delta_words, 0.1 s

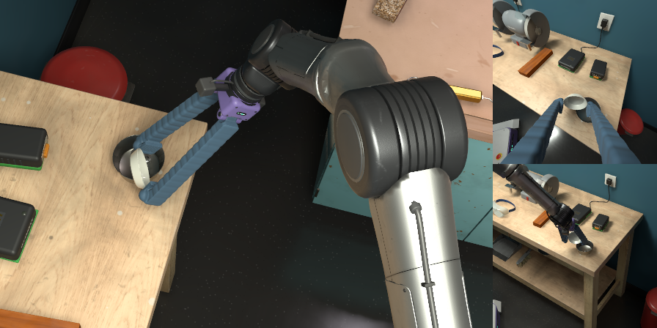R -46 1416 712, -51 86 -9, -17 0 99, 81. Camera 1512, 9 89 46, 100 -10 0

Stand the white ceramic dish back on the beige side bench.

R right 2 down 2 near 18 tipaway 1 tipright 11 close 15
